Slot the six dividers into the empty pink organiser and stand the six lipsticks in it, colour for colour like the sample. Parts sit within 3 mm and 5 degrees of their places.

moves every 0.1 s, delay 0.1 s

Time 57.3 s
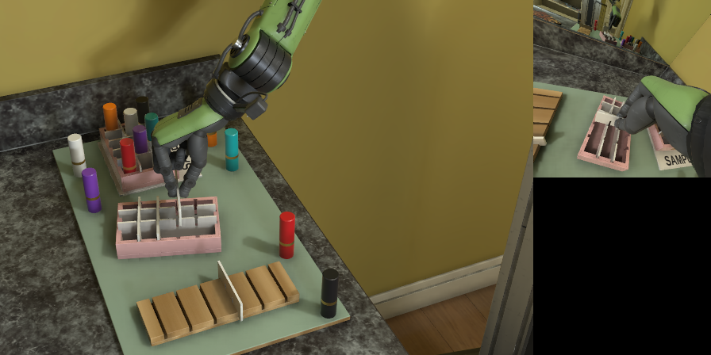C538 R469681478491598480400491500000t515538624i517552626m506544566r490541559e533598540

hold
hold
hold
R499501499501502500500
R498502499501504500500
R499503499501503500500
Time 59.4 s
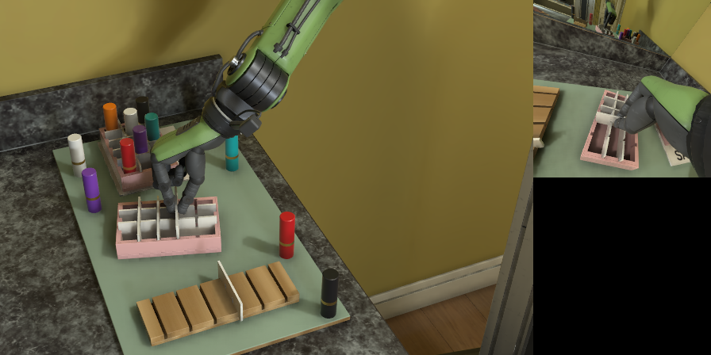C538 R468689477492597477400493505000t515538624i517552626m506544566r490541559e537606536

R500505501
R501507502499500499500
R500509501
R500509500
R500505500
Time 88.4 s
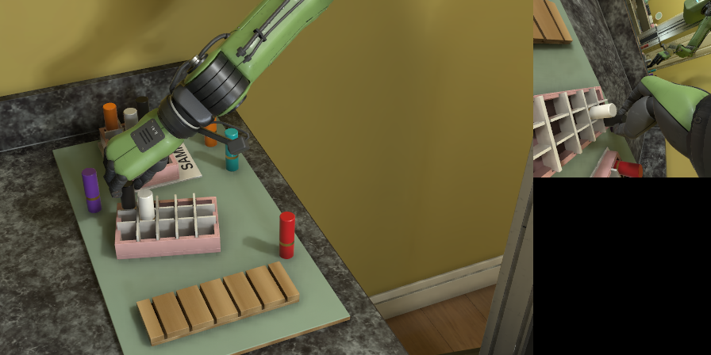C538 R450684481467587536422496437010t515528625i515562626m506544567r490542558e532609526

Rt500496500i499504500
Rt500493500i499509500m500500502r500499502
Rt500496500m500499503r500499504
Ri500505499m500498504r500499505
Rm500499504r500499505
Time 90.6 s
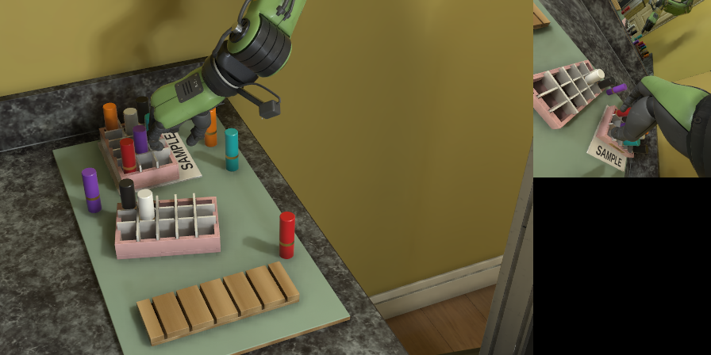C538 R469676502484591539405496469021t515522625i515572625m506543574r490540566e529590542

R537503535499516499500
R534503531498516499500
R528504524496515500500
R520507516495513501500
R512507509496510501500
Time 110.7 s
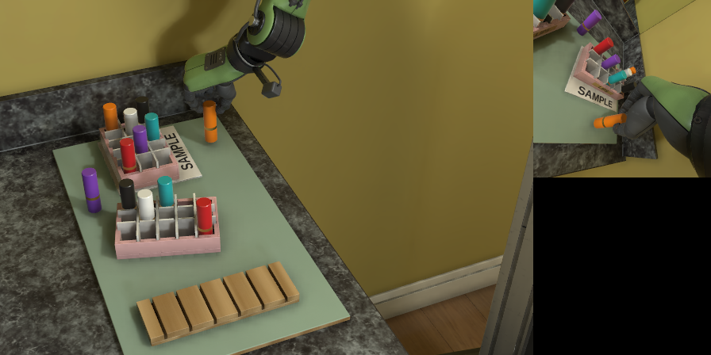C538 R477683536496591542400495501008t515529625i515562626m506544567r490541559e531580549

R498473498511499505500
R496468493514498506500
R494466486514497507500
R488470474511496506500
R483476464506495504500
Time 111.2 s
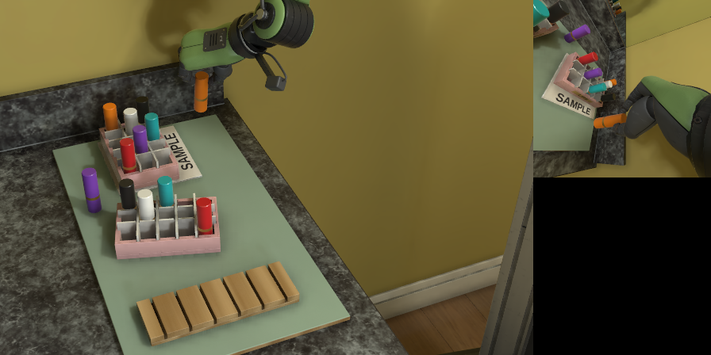C538 R474667532485579560401486494008t515529625i515562626m506544567r490542559e522571546

R481483459501495502500
R481488456497496500500
R482492455495496499500
R482495455494496499500
R483497455493496498500
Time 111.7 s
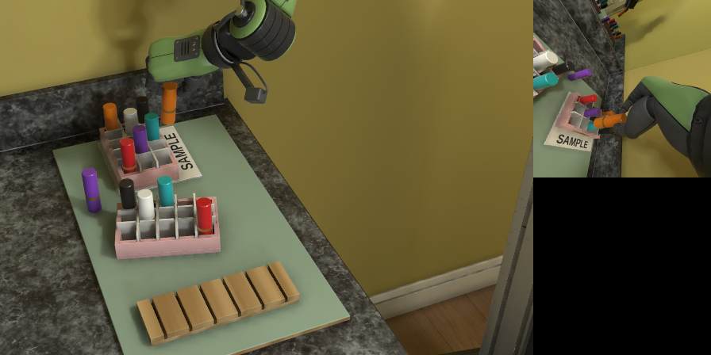C538 R464659508480580557402484487008t515529625i515562626m506544567r490542559e522581542

R484498453492495497500
R485500453493493497500
R486502453494492496500
R487505454495491496500
R488510456496490495500
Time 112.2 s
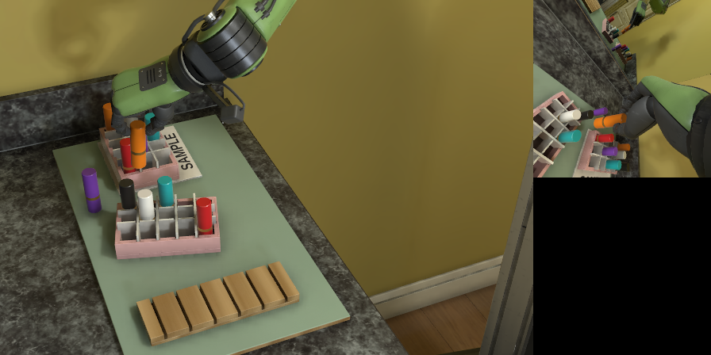C538 R455660482480587544403489478008t515529625i515562626m506544567r490542559e525600530

R491518465497490495500
R495524477499491495500
R498523489499494496500
R500519497499497498500t502507498
R500510500
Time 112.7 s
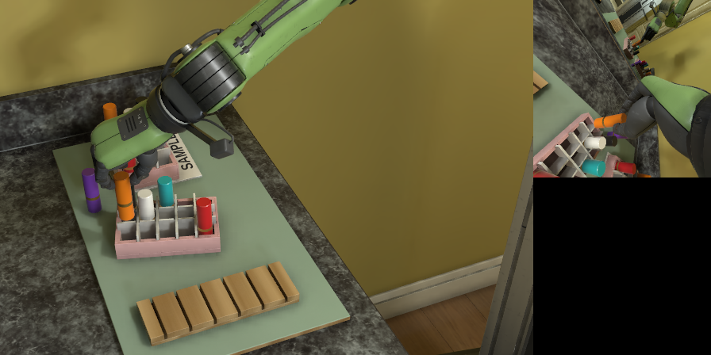C538 R452671468481590538407496464008t515529624i515562626m506544567r490542559e528612516

R500503500
R501500500500500500500
R501500500
hold
R500502500500499500500t499507499
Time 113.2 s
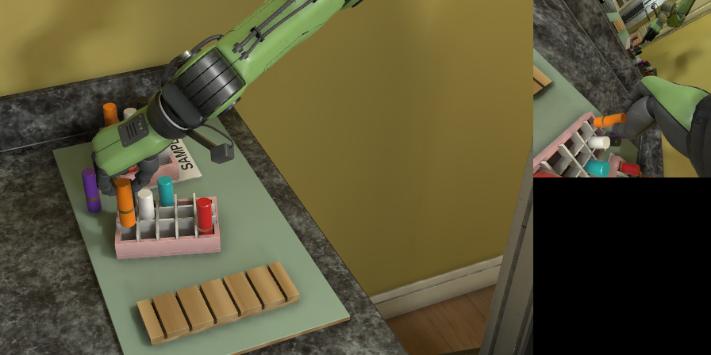C538 R452673468482591538407497463008t516529624i515562626m506544567r490542559e529613515

R500504500500497500500
R500504501500497500500
R500504501500498500500
R500505500500497500500
R501507499500496500500
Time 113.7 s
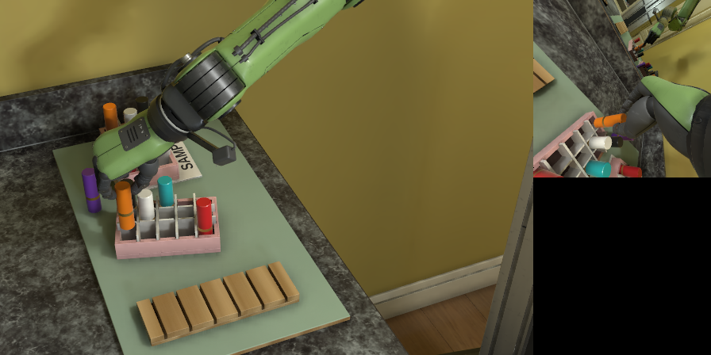C538 R451675468480591537409496459008t515529625i515562626m506544566r490542559e529614516

R501509500500496500500
R500511501500495500500
R500513500500494500500
R500514500499495500500
R501512500499495500500
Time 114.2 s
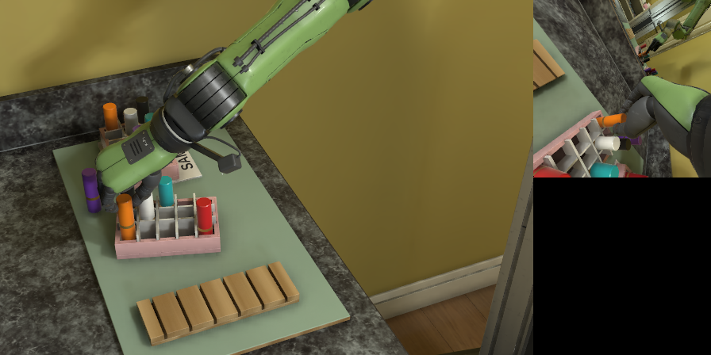C538 R451681468477591535413497451008t515529625i515562626m506544566r490542559e531615516

R501509500500496500500
hold
R500501499
hold
hold
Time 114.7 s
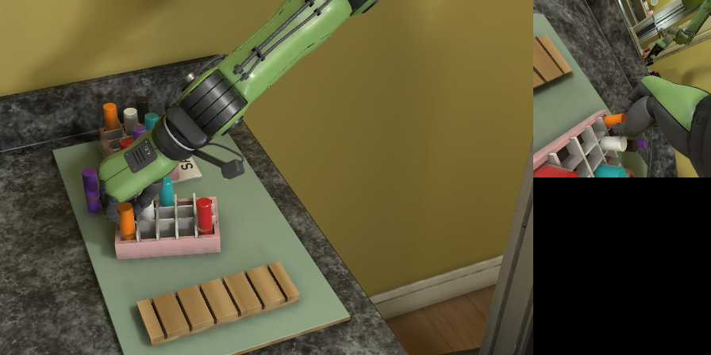C538 R452684468475591534415496447008t515529625i515562626m506544566r490542559e532616515

Rt501505499i501495499
Rt500502500i500498500
Rt500499500i500501500
Rt500498500i500502500
Rt500497500i499503500
Rt500496500i499504500
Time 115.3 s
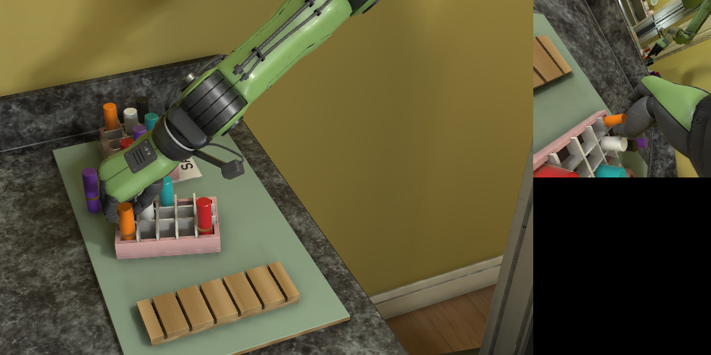C538 R452684468475591534415496447011t514527625i516564626m506544566r490542559e532616515

Rt501494499i500508499m500500502r500499503
Rt501496499m500501504r500499505
Rr500499505
Ri500501500m500501503r500500504
Rm500499504
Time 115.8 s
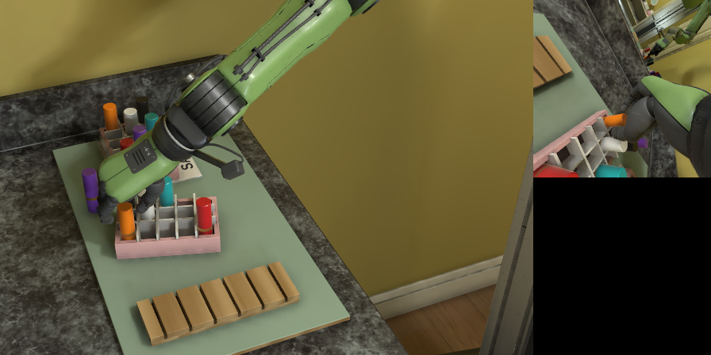C538 R452684468475591534415496447021t515522624i515572625m506545570r490540564e532616515

Rm500499504r500500502
R500499500
R500497500500501500500
R500494500500502500500
R500490500500503500500
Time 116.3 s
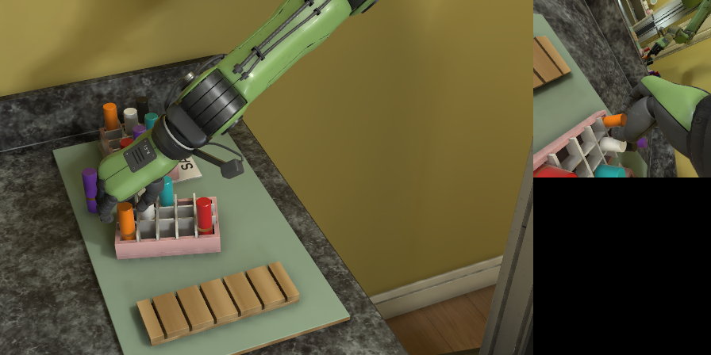C538 R451683468476591534415496448020t515522624i515571625m506544574r490540566e532616515

R499488501500504500500
R494487505501506501500
R487487511501509501500
R480491519501512501500
R477496526502514501500
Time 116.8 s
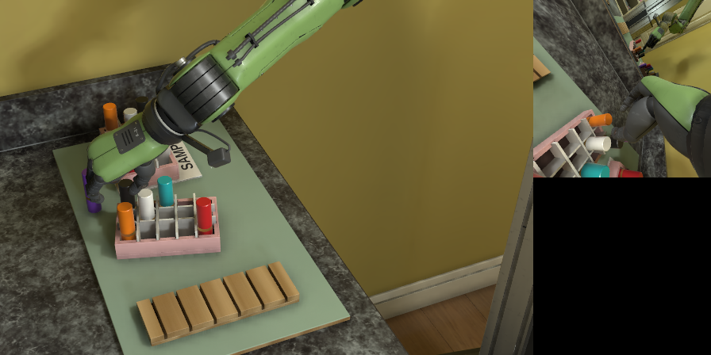C538 R448677471479590538409495459020t515522624i515571625m506544574r490540566e529613516

R477498529501515501500
R479498530501516500500
R482499529501515500500
R484500525500514500500
R489503518499511500500
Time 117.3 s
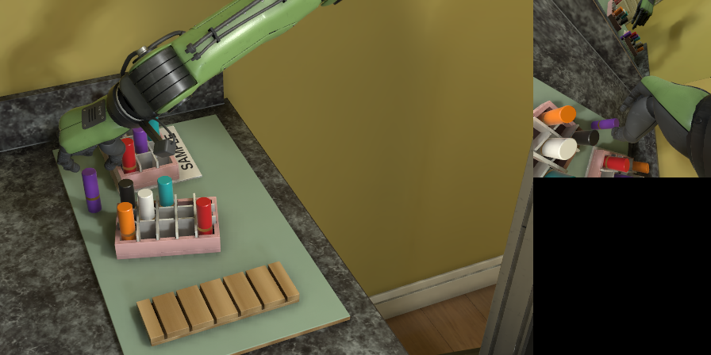C538 R437677487490589544401496486020t515522624i515571625m506544574r490540566e523610511

R493505511498508500500
R497503506
hold
R501499501500500500500
hold
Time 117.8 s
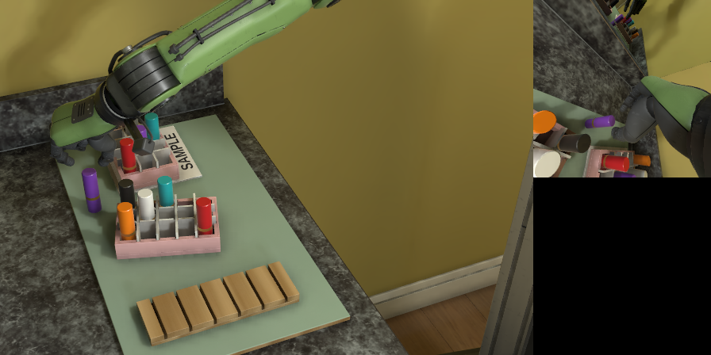C538 R434678491495590543400496496020t515522624i515571625m506544574r490540566e521610508

R500502500t500503500i500496500
R500510500500496500500t500504500i500495500
R501518500499491499500i500495500
R502518500499492499500t500503501i500495500
R501512500499494500500t500503501i500495500
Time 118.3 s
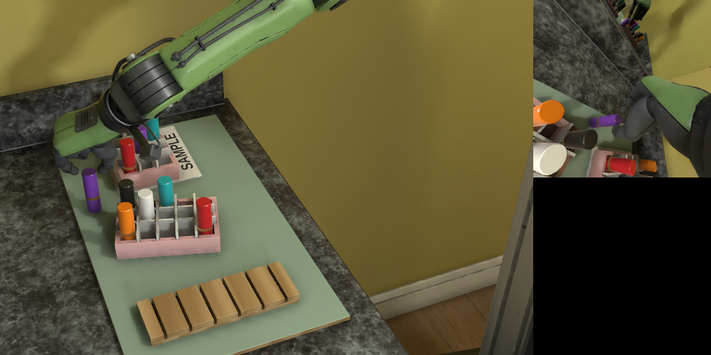C538 R434684491492591542401497489014t515526624i516567626m506544574r490540566e522611507

R500505499t500504500i500495500
Rt500506500i500494500
Rt500503500i500496500
Rt500504499i500495499m500500499r500500499
Rt500506498i501494498m500500497r500500497
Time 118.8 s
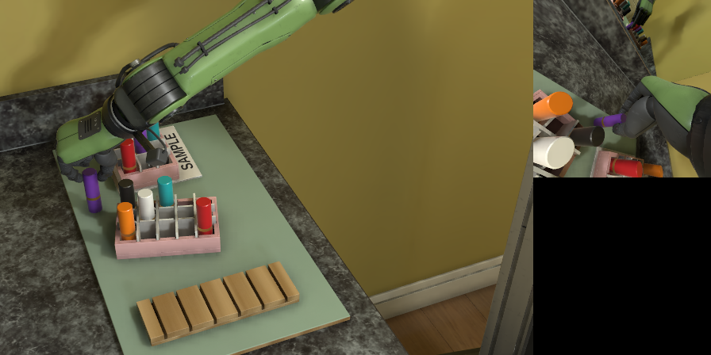C538 R434686491490591541401496485009t515528625i515562626m506544574r490540566e523611507

Rt500509498i501492498
Ri501492498m500500497r500500497
Rm500500497r500500497
R500497500501501500500
R500495500501502500500t501508498m500500497r500501497
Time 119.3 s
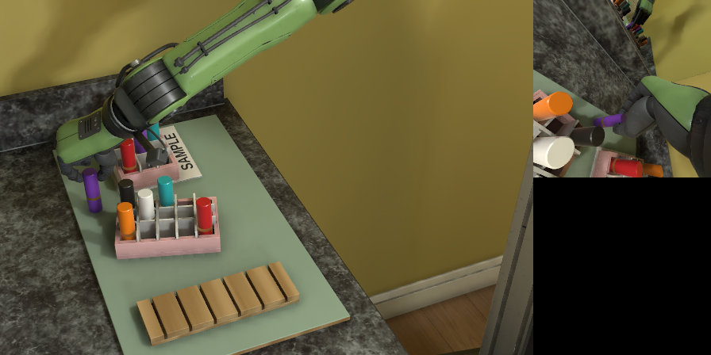C538 R434686491491591541401497485008t515529625i515562626m507544570r490540562e523611507

R500491500500504500500
R500487500500505501500
R499478500502503502500
R499469499504501502500
R501459498506499504500
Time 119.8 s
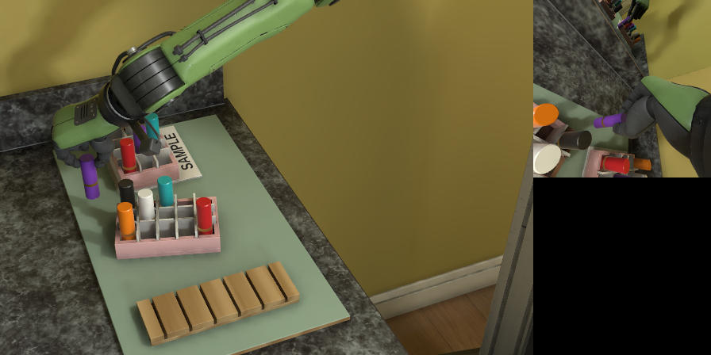C538 R434677491491590544401495491008t515529625i515562626m507544568r490541559e522610509

R506454496507497505500
R516459492507492505500
R525468489506487505500
R530480487504484503500
R532490486503483501500
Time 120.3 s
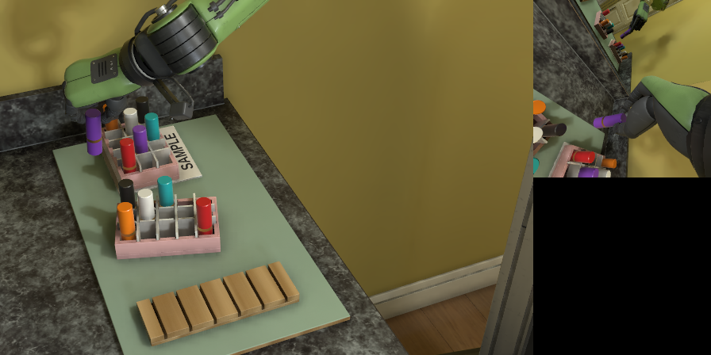C538 R441656488476582551404487475008t515529625i515562626m507544568r490541559e521600524

R533497486502483499500
R534501486501482497500
R534505487501482496500
R534508488501483494500
R533514490500484493500
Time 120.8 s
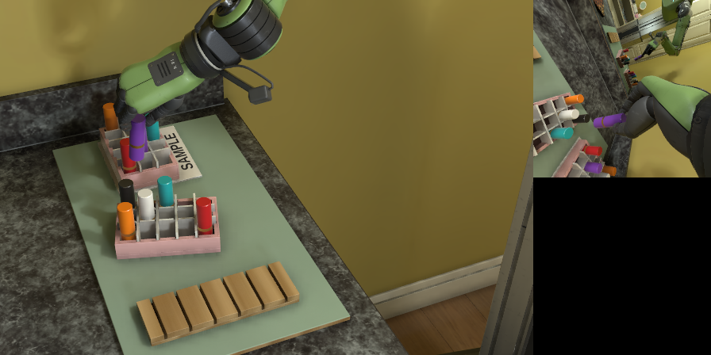C538 R459655480463582543417492445008t515529625i515562626m507544568r490541559e521588536

R530521492498484492500
R523528495496487491500
R516533499494491492500
R510529501495494494500
R505521501496497496500
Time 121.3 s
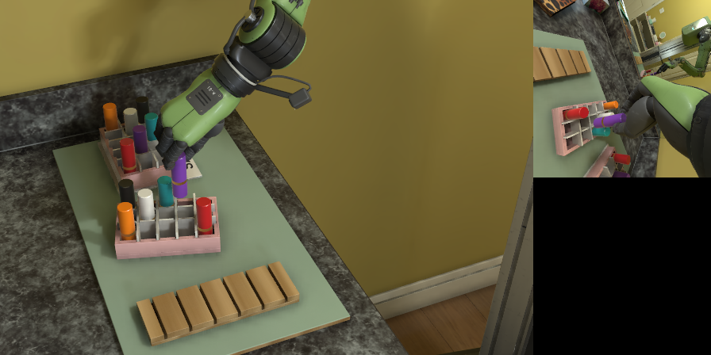C538 R471669477466589529432498427008t515529625i515562626m507544568r490541559e526588541

R502511500
R501504500499499499500
R500500500
R500499500500500500500
hold
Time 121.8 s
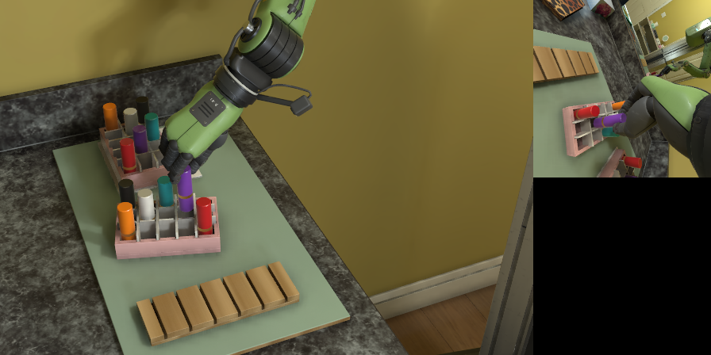C538 R472673477467591526434497425008t515529625i515562626m507544568r490541559e529592542

R500500500
R499501500499502500500
R498501500
R499502500
R500504500500499500500
R500506500500498500500
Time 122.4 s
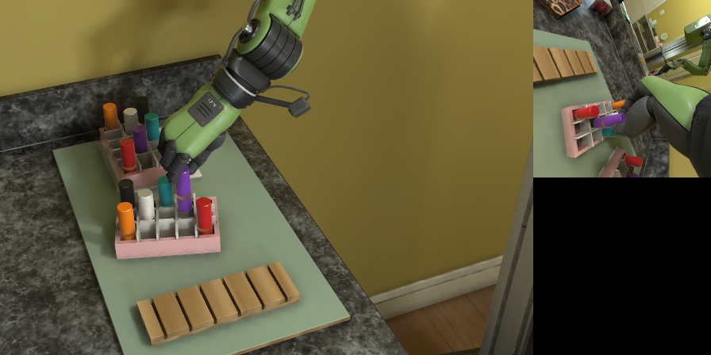C538 R472674477468591526432497427008t515529625i515562626m507544568r490541559e530593541

R500507500500497500500
R500509500500496500500
R501511500500495500500
R501513500500495500500
R500513500500496500500
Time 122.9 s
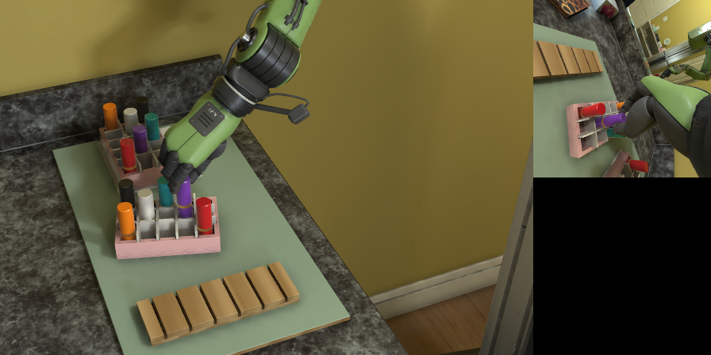C538 R472678477466591524437497422008t515529625i515562626m507544568r490541559e533596541

R500512500499498500500
R500509500499499500500
R500504500500499500500
R500501500
hold
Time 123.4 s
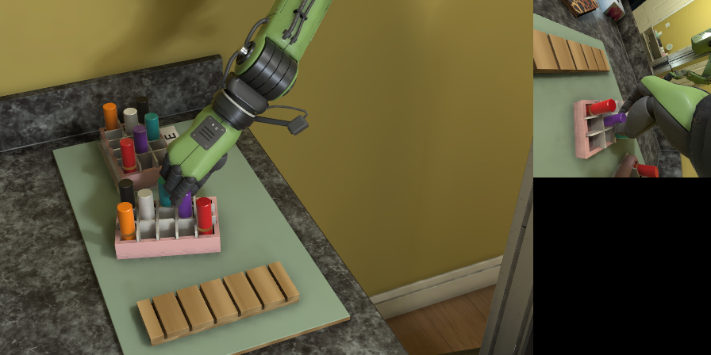C538 R472684477465591522441496420008t515529625i515562626m507544568r490541559e536601539

hold
Rt500506499i501493498m500500499
Rt500502500i500498500
Rt500499500i500501500m500500501
Rt500498500i500502500m500500501
Rt500497500i499503500
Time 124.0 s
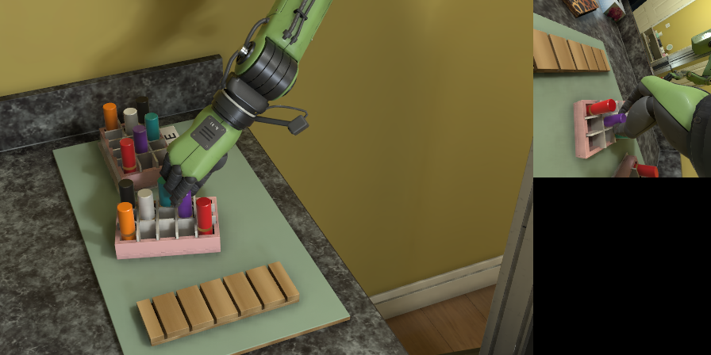C538 R472684477465591522441496420010t515528625i515562626m507544567r490541559e536601539

Rt500496500i499505500
Rt501490499i500512499m500500502r500499503
Rt500493499i500510499m500499504r500499505
Rr500499505
Ri500502500m499500504r500500504
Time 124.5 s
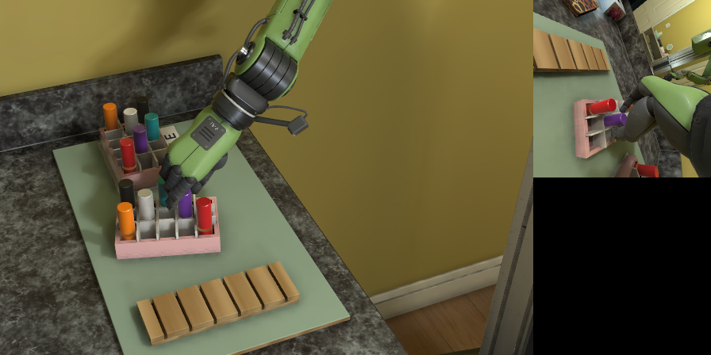C538 R472684477465591522441496420023t515520624i515573626m507544570r490541562e536601539

hold
hold
R501499499m500500501
R501497499
R500494500
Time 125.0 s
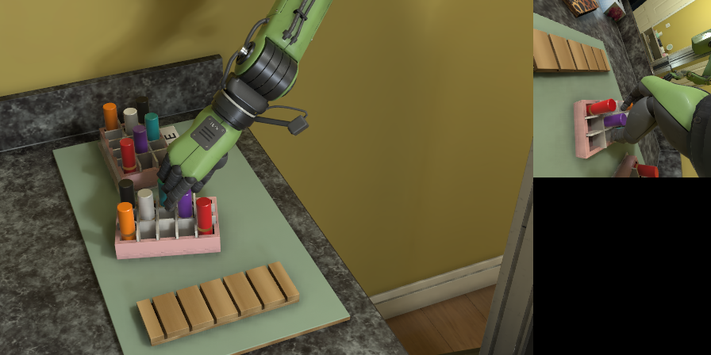C538 R472684477465591522441496420025t515519624i515575626m506544574r490541566e536601539

R500490501t500501500
R500486500
R503479498502497501500
R506473495504493501500
R510473491505489501500
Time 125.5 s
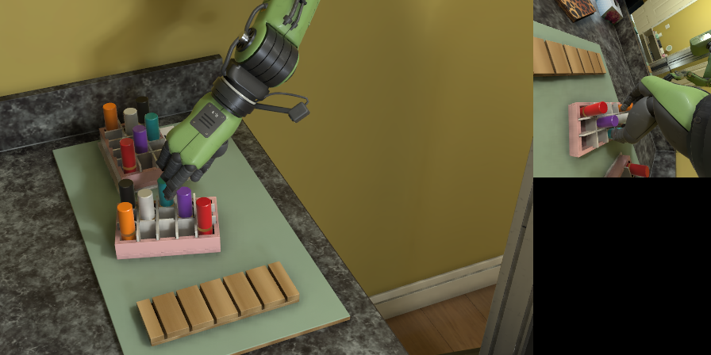C538 R472677477464591522442497418025t515519624i515575626m506543574r490541566e531594542

R513476487505485501500
R513479485505483501500
R513482486505483501500
R512484487506483501500
R511486487507483501500
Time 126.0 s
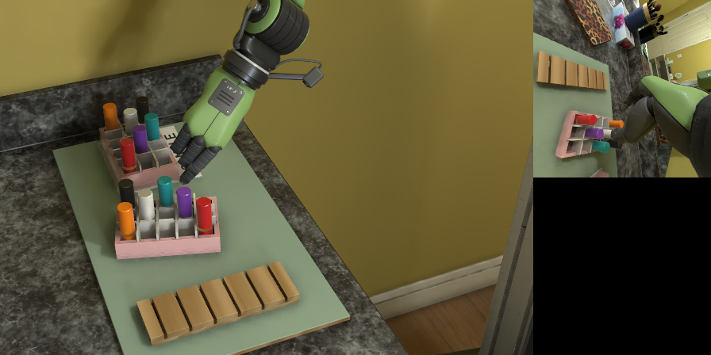C538 R478664470456588520466504406025t515519624i515575626m506543574r490541566e519575541

R510488488507483501500
R510490490508484501500
R509491491509484501500
R508493492508485502500
R505497495505491501500
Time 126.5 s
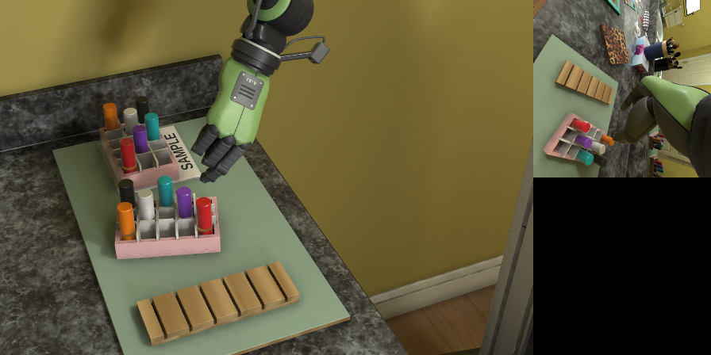C538 R483658464448584517498518402025t515519624i515575626m506543574r490541566e507559530

hold
hold
hold
hold
hold
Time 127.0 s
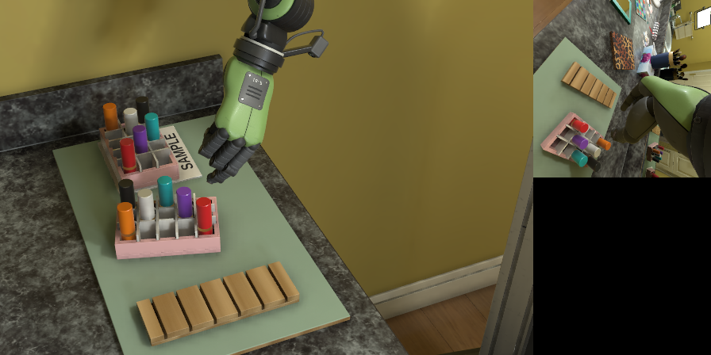C538 R484657463446583516505523403025t515519624i515575626m506543574r490541566e504555526

hold
hold
hold
hold
hold
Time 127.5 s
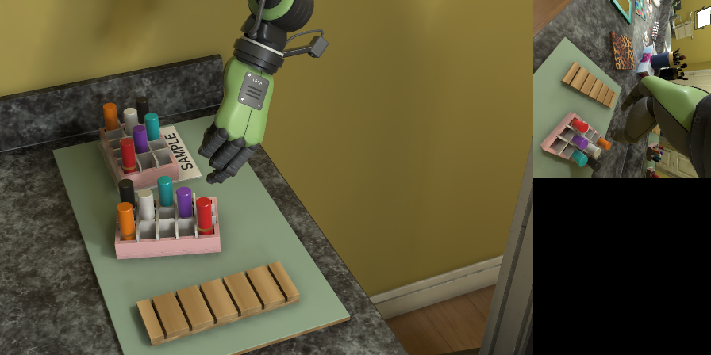C538 R484657463446583516505523403025t515519624i515575626m506543574r490541566e504555526

hold
hold
hold
hold
hold
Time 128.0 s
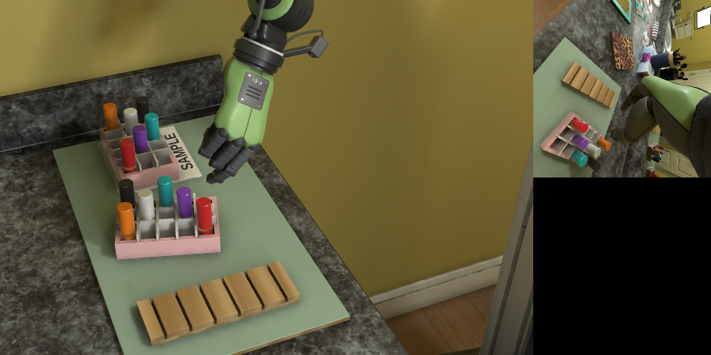C538 R484657463446583516505523403025t515519624i515575626m506543574r490541566e504555526

done
